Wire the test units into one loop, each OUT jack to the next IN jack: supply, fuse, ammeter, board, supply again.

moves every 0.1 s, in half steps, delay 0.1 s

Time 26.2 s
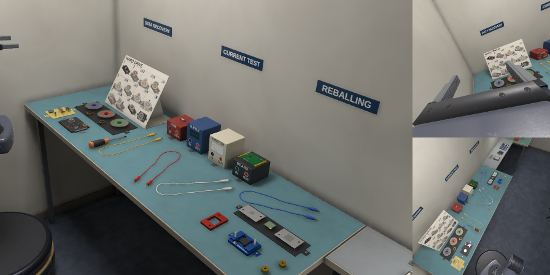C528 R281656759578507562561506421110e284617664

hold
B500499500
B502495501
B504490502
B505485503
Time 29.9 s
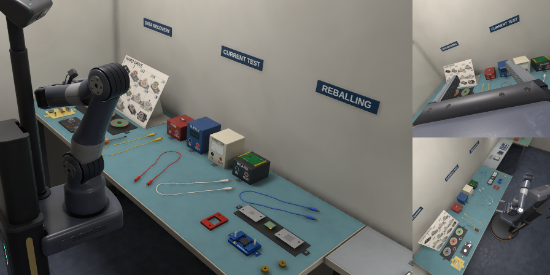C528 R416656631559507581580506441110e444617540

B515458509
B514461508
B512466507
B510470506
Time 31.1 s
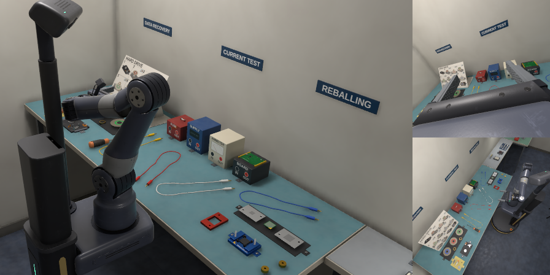C528 R437656616555507583583506444110e470617526

hold
hold
R505514518500500500460
R508532540500500500460
R511546557498500502460
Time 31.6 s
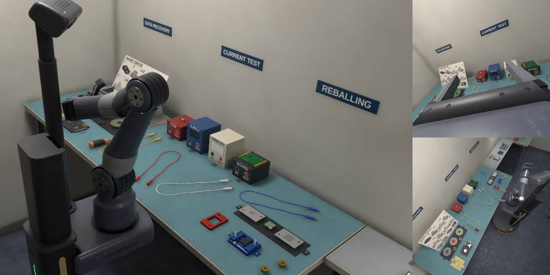C528 R438659619556507583583506444104e464615526

R512556569494502506460
R512564581490504507460
R511574591487504509460
R513580597485504513462
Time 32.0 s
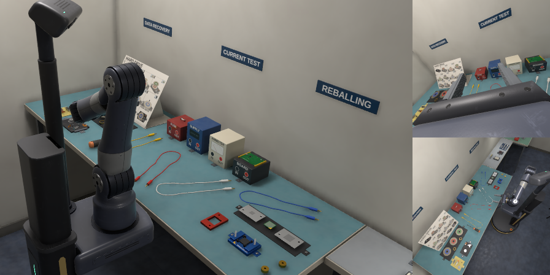C528 R440671634557514581581506442068e445610537

R513582599483506515500
R511582599483508515500
R509582599483508515500
R509582599483508515500
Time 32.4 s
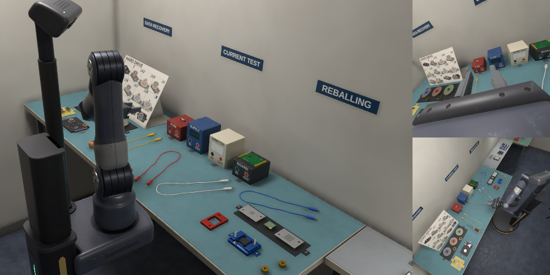C528 R442689656559529575577507437035e432611562

R507580597481508515500
R507578597481508513500
R507580599481510513500
R507580597483510513500
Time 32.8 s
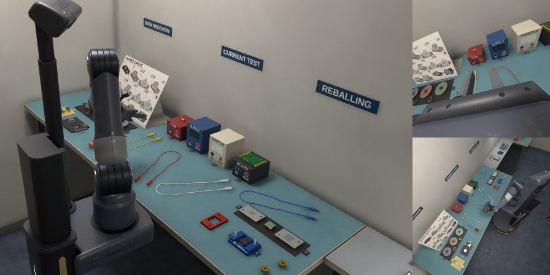C528 R444706677561545566572505430035e426620586

R507580597483510513500
R507576597483510513500
R507576597485508511500
R505570586489506509500
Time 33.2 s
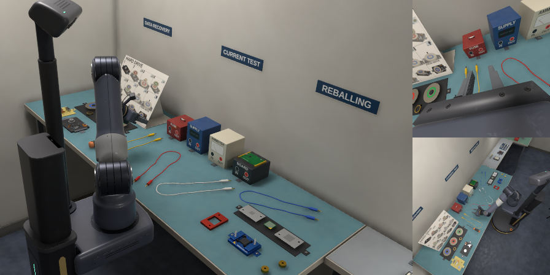C528 R445724698561558554565502424035e425635608

R506564574492506508500
R509556563494504504500
R513550553
R518544539
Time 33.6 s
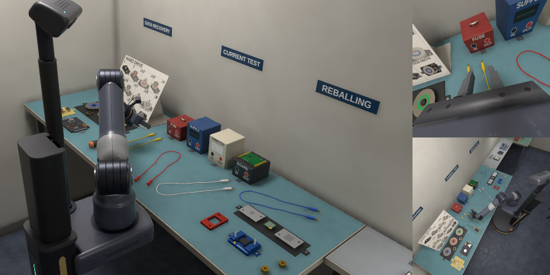C528 R447738714561564547562500421035e425651621

R521536525
R513522511
R504506502
hold
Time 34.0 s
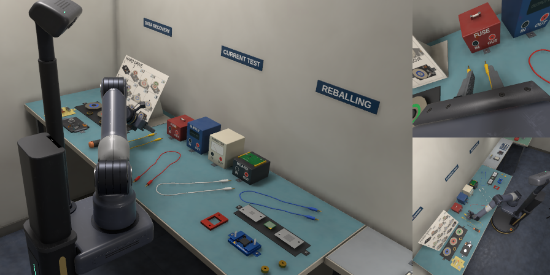C528 R450745719560564548562500422035e426656624

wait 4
R500496496
hold
hold
hold
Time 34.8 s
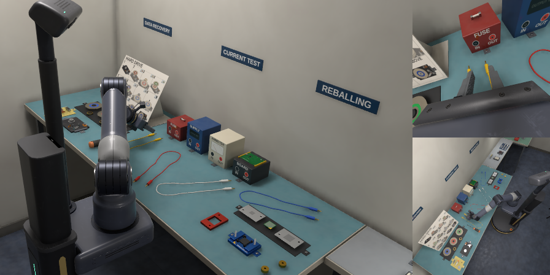C528 R450744719560564548562500422035e426656624

R510508501
R522516503500500502500
R530524504
R532526504
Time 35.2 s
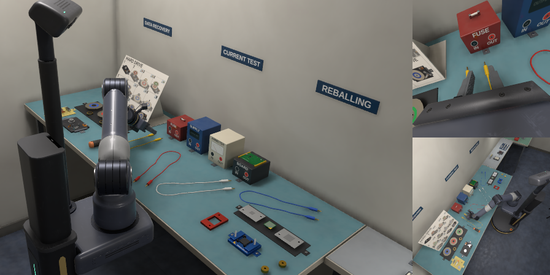C528 R454748720560565548562500422035e429658625

R526524505
R518522505
R512522503500502500500
R508522502
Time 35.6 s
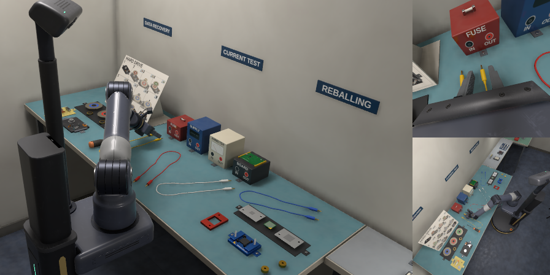C528 R458753721560565547562500421035e431662628

R504514500500500500500
hold
hold
hold
R500500498
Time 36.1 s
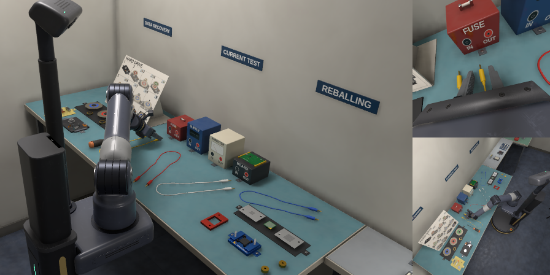C528 R459755722560565547562500421035e431664629

R500504498
R500508498
R500510498
R500510498
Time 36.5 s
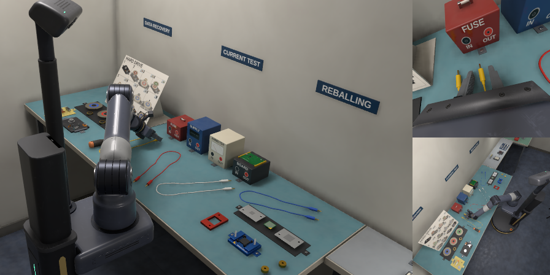C528 R459757722560565547562500421035e431665629

R500510498
R500510498
R500498498
hold
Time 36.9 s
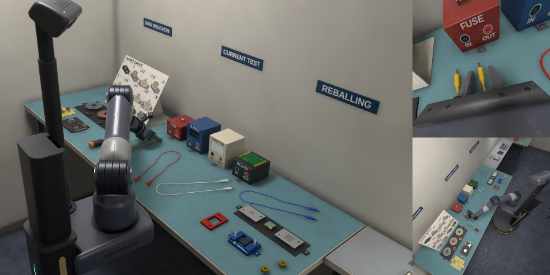C528 R459758722560564547562500421035e431666629

hold
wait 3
R500498498500500500466
hold
hold
